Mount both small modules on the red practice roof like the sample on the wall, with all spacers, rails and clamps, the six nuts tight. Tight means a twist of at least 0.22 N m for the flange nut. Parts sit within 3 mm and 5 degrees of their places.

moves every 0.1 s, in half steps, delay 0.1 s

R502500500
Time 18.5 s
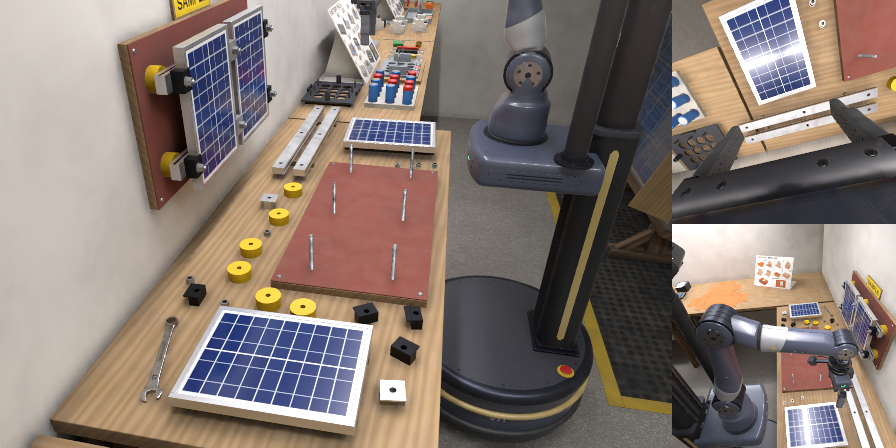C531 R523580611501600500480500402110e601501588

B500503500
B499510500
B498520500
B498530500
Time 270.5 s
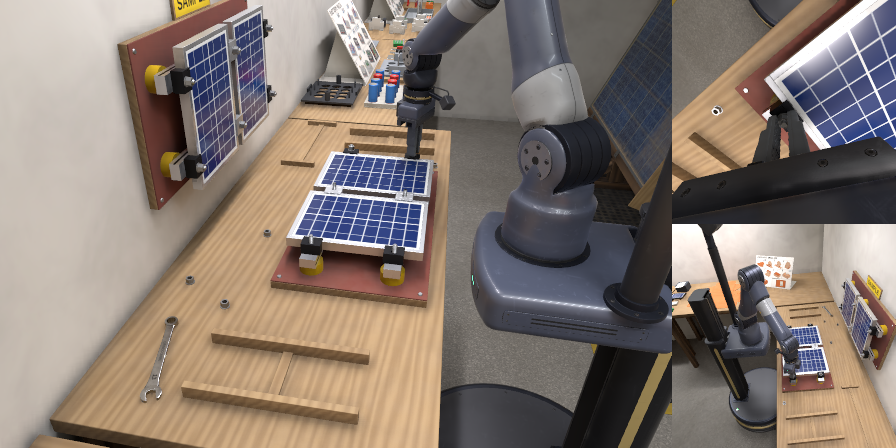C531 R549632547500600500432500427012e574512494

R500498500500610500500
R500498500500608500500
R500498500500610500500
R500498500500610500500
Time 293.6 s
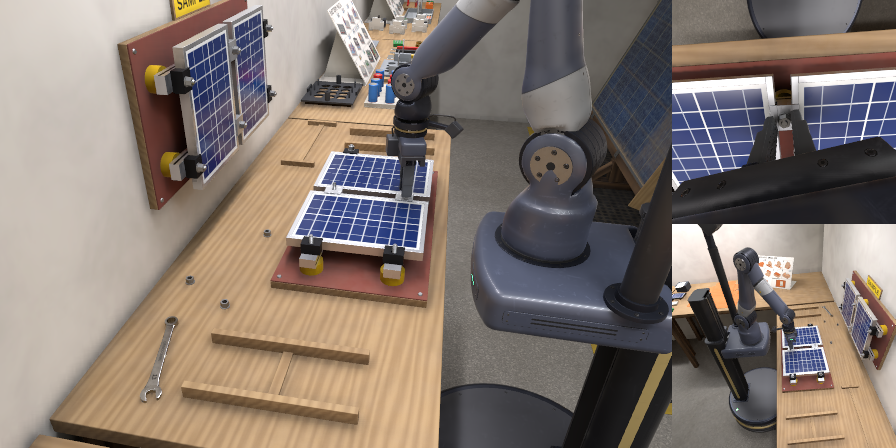C531 R538632495500600500525500403020e575503467

R502500499500388500500
R500500500502386499500
R500500500502386499500
R500498500500386500500
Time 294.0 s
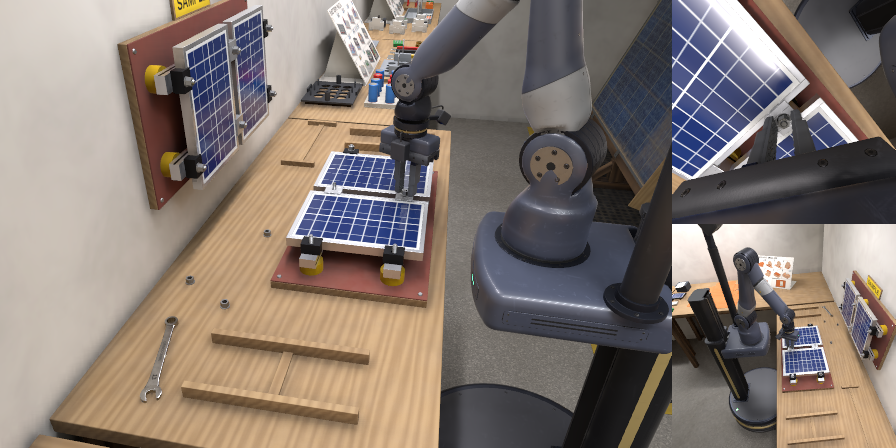C531 R538632495501600500590500456020e575503467

R501498502500392500500
R501500502500434500500
R502500499500476500500
hold
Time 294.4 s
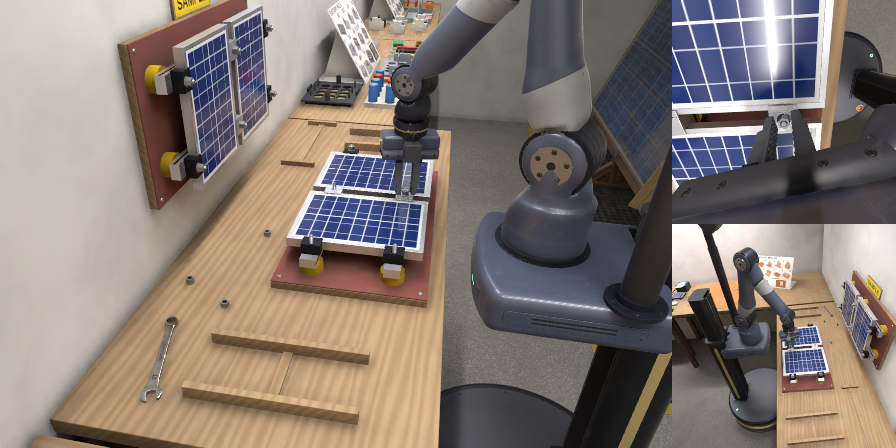C531 R539632495500600500600500506020e575503467

hold
R500500500500502500480
R500500500500512500500
R500500500500552500500
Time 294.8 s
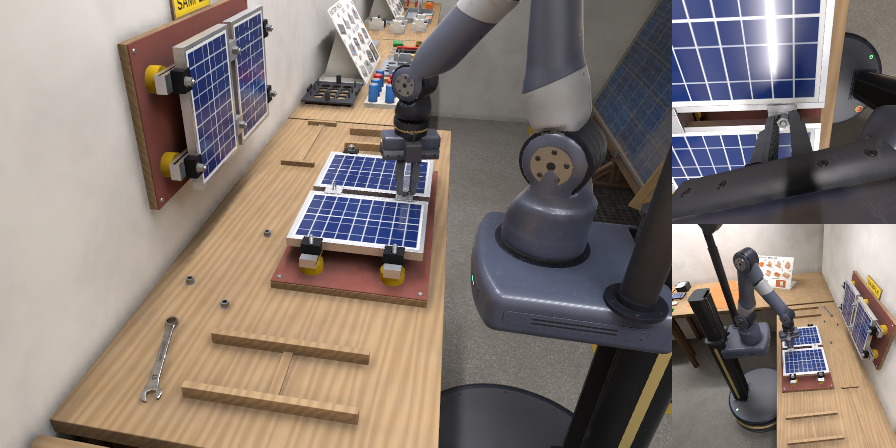C531 R538632495500600500600500502013e575502467

R502500501500592500500
R502500501500610500500
R502500501500614500500
R502500501500614500500
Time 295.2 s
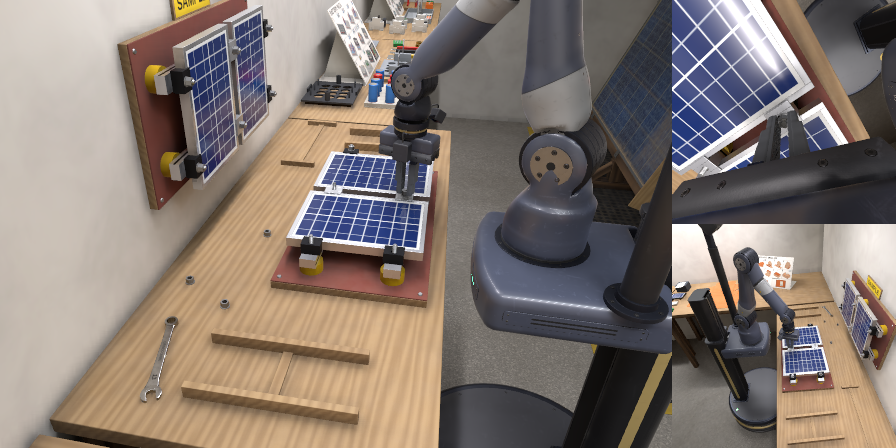C531 R538632495501600500573500432012e575503467

R502500501500614500500
R501500502501614502500
R501500502501616502500
R501500502500614500500
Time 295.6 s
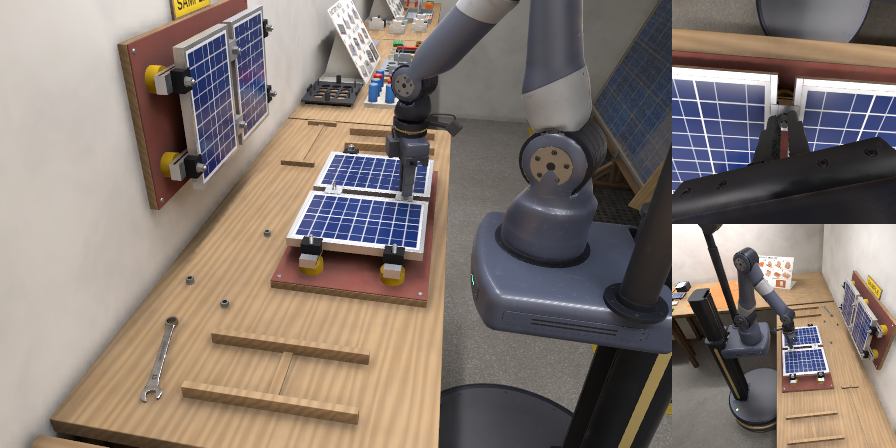C531 R538632495500600500495500400012e575503467

R501500502500612500500
R501500502500612500500
R502500501500614500500
R502500501501614502500
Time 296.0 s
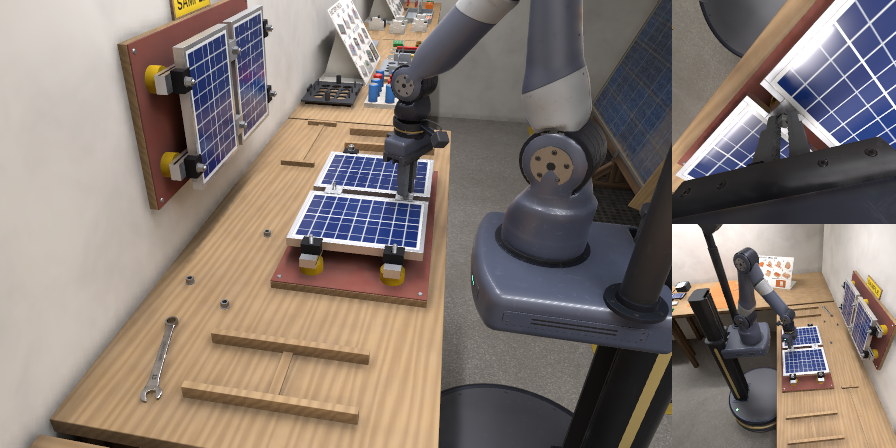C531 R538632495501600500421500438012e575503467

R502500501501616502500
R502500501500616500500
R502500501500614500500
R502500501500614500500
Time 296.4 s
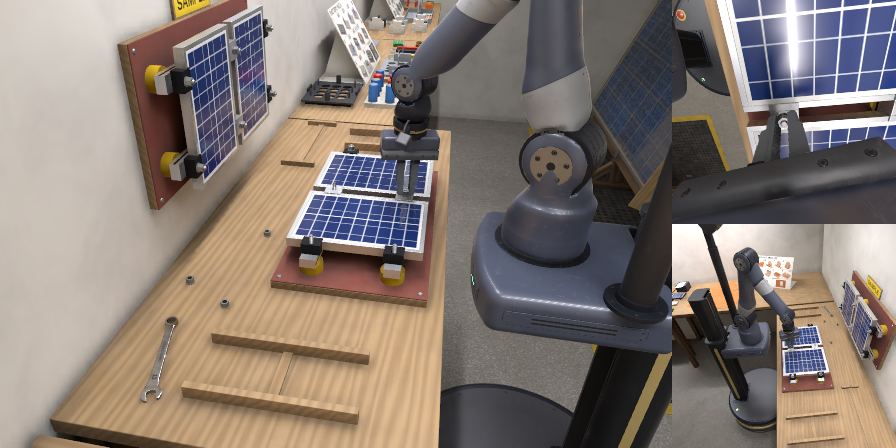C531 R538632495500600500402500522012e575503467

R502500501500612500500
R502500501500616500500
R502500501500616500500
R502500501500616500500
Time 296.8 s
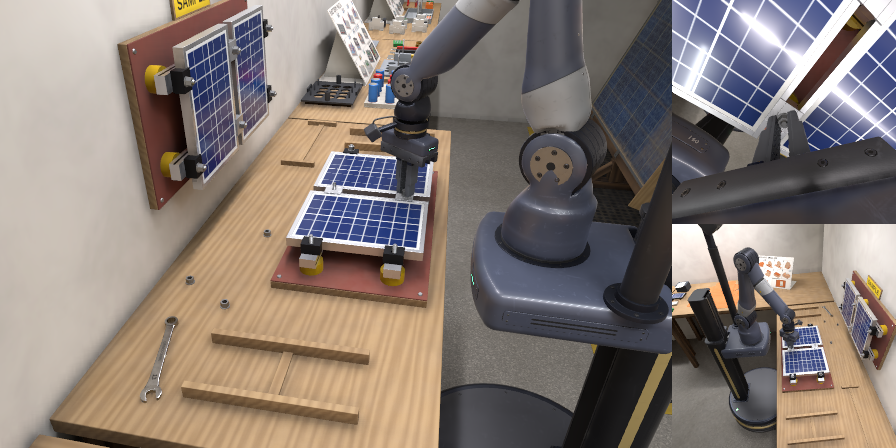C531 R538632495501600500452500588012e575503467

R502500501501616502500
R502500501501614502500
R502500501500606500500
R502500501500566500500
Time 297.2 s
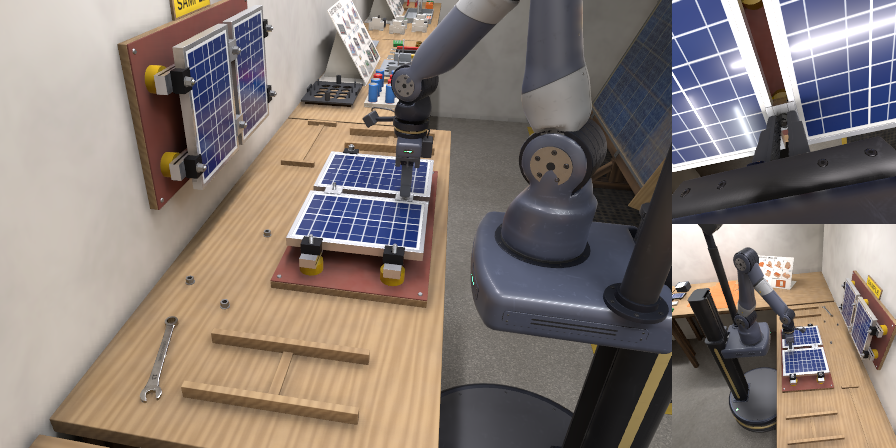C531 R538632495500600500535500594012e575503467

R502500501500522500500
hold
R502500501500500500500
hold
R502500501500498500510
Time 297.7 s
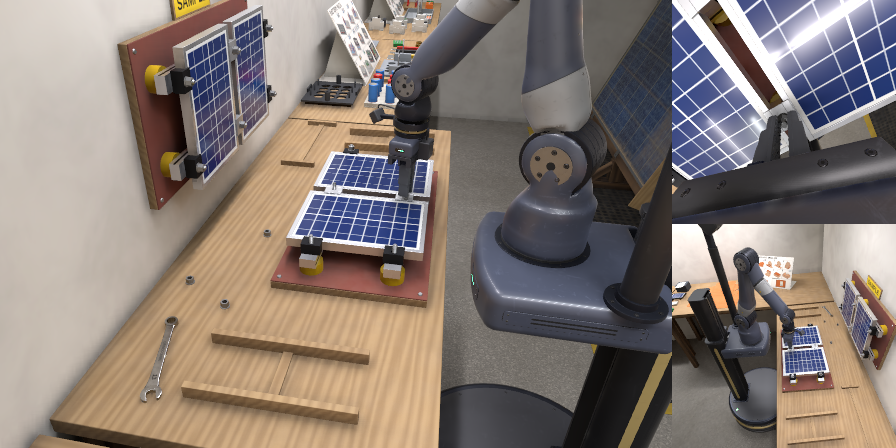C531 R538632495500600500545500590012e575503467

R502500501500496500508
R502500501500488500500
R500500500500448500500
R500498500500408500500
